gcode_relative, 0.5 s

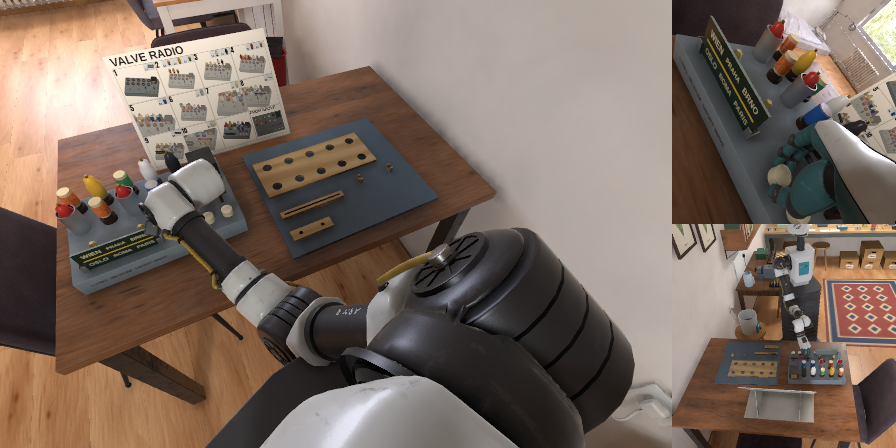R 601 -181 71, 3 -4 -100, 99 17 2, 17, tips 15 30 124, 24 62 125, 6 61 125, -10 43 56, -22 42 51. Base. Head -49 53. Camera 55 -58 698, 37 -46 -81, -75 -66 2

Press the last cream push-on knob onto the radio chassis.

G91 G1 X-0.8 Y-2.0 Z16.8 A-0.2 B-0.1 C0.0 S19.2
M100 (thumb) -3.0 -33.2 12.4
M100 (index) 2.9 17.0 5.4
M100 (middle) 0.9 17.4 7.0
